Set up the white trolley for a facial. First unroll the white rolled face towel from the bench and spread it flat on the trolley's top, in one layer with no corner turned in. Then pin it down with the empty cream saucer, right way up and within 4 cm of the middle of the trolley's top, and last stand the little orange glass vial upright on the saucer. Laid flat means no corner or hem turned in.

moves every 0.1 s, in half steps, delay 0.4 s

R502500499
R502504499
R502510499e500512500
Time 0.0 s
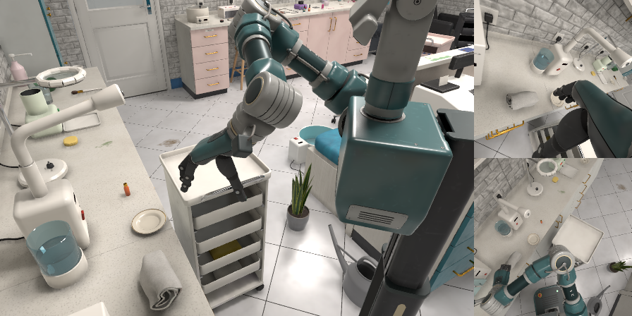C534 R484601366499600499405499531096t515488623i521606624m504606625r487607622l472604602e509541441

R503516498e500518500
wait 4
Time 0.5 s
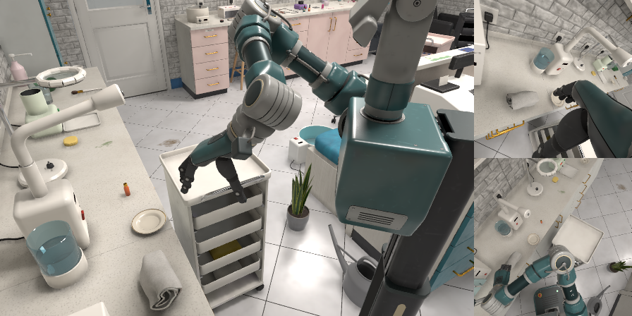C534 R484603366499600499405500531096t515488623i521606624m504606625r487607622l472604602e509543441

R501502497
R502504496499500498500
R507508491492500495500
R515514482484502489500
R522522471475504482500e488526512
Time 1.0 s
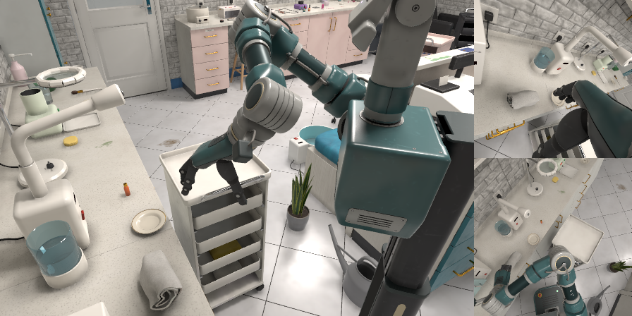C534 R484603366499600499405499531096t515488623i521606624m504606625r487607622l472604602e509544441

R529528459468508473500e485534514
R539530449458512465500e479546519
R548526439448516456500e475558524
R555518432440520447500e475568529
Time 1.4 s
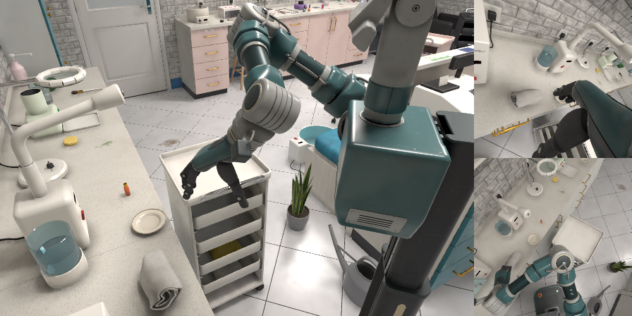C534 R485605364503600494405505531096t515488623i521606624m504606625r487607622l472604602e508546442

R561506426437526437500e476580530
R560488425434532428500e477594532
R554466423430538418500e481602530
R541444429429544408500e487608533
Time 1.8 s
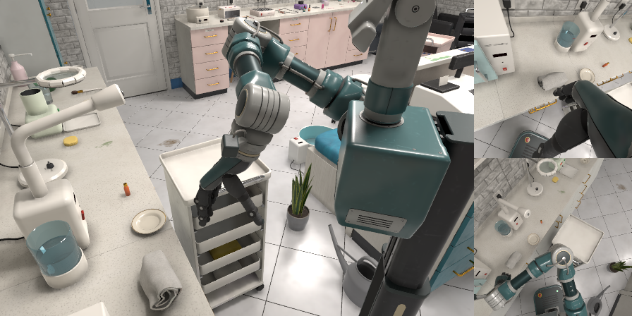C534 R495611351528588460415541532096t515488623i521606624m504606625r487607622l472604602e503558446

R522426440430548398500e494616529
R497416455433550388500e501624530
R467410476436550380500e511630531
R435416497438548372500e521630527
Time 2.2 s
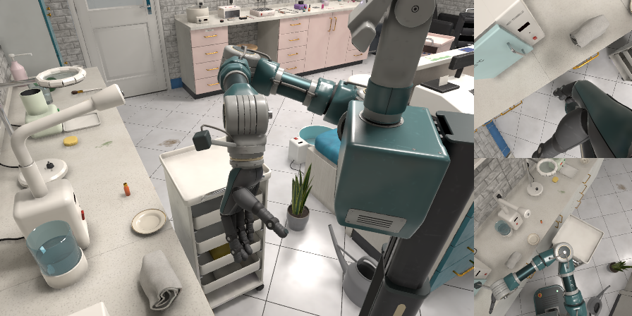C534 R506605334547537420456589516096t515488623i521606624m504606625r487607622l472604602e499577452

R408432518439546366500e531634521
R384458536441544363500e540634516
R369488554445542361500e549630513
R362524568446538362500e557622510
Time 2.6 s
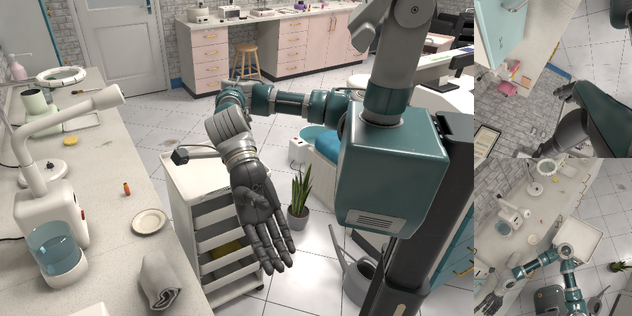C534 R505588326522474406522595479096t515488623i521606624m504606625r487607622l472604602e499595456

R366560580446534367500
R377594583448534373500
R396618583449532379500
R418636577450530385500e573586498
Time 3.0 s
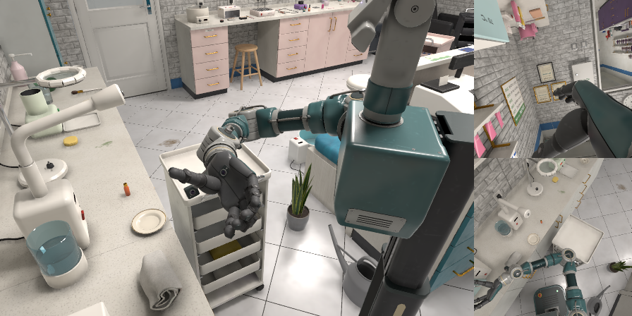C534 R476578336444453432571514431096t515488623i521606624m504606625r487607622l472604602e509625460

R441648573455530394500e571572497
R462648565460528405500e566560498
R482644555466526416500
R496630544469524425500
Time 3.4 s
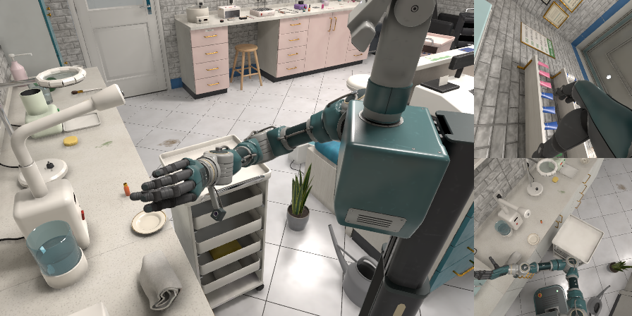C534 R453596352410494456539443427096t515488623i521606624m504606625r487607622l472604602e520640461

R507612535475522438500
R512592528480518451500e538524498
R514570520487514463500e527514502
R510544513492508475500
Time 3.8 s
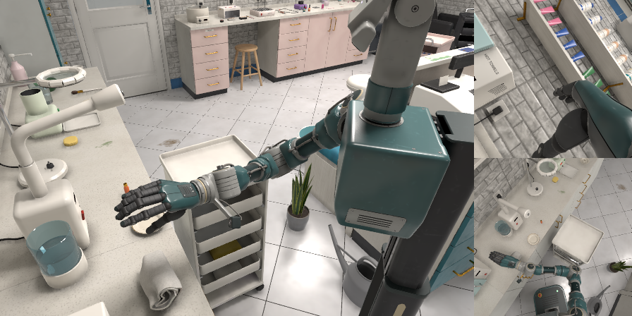C534 R444631368419549468470418451096t515488623i521606624m504606625r487607622l472604602e536655460

R507522503
R502506499500502496500
hold
hold
